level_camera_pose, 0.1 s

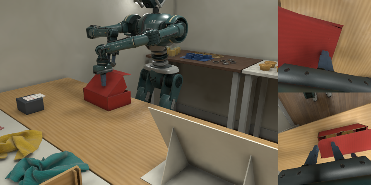R -195 371 1676, -10 99 -10, 69 0 -73, 40. L -218 447 1474, 1 100 -1, -73 0 -68, 0. Base. Camera 586, 0 32 95, 100 1 0
R451593669490599490569500427040 L446612618501600499427500432000 B500500500

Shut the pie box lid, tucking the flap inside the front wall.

R460596664490599490569500427040 L446613618501600499427500431000
